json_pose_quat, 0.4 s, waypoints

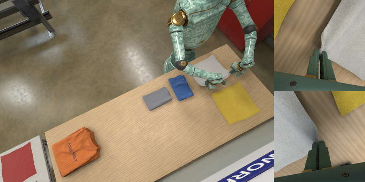R 487 -133 874, -12 6 -99, 89 -43 -14, 3. L 485 127 872, -13 -6 -99, -91 -40 14, 5. Base. Camera 738 -822 2189, -36 8 -93, 45 89 -9
{"right": {"position": [0.487, -0.133, 0.874], "rotation": [0.058, -0.846, -0.529, 0.036], "gripper": 0.003}, "left": {"position": [0.485, 0.127, 0.872], "rotation": [0.059, 0.836, -0.544, -0.040], "gripper": 0.005}, "base": [0.000, 0.000, 0.000]}

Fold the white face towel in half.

{"right": {"position": [0.468, -0.133, 0.898], "rotation": [0.069, -0.788, -0.612, -0.011], "gripper": 0.000}, "left": {"position": [0.466, 0.126, 0.897], "rotation": [0.072, 0.777, -0.626, 0.007], "gripper": 0.007}}
